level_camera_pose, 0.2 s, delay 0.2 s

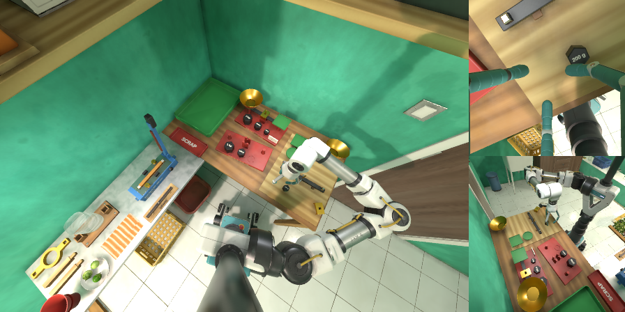R 251 837 213, 0 100 0, -5 0 -100, 55, tips 0 -33 200, 29 17 200, -29 17 200. Camera 935, 0 92 39, 100 0 0
R563709303500600500495500400055t500500500i500500500m500500500

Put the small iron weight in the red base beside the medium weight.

R574718294500600500494500400055
